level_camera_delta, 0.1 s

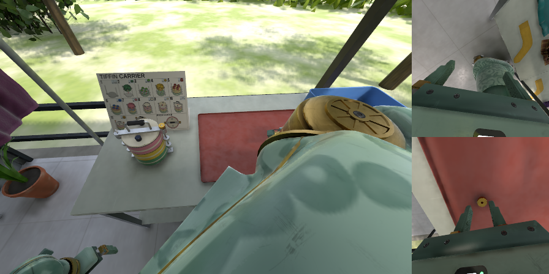R 328 530 327, 0 100 1, -15 -1 99, 38. L -357 617 -58, 0 100 0, 65 0 76, 110. Base. Head -50 52. Camera 1386, 0 78 62, 100 0 0

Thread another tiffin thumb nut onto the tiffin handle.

R500508500500500500500 L500500500 B500500500
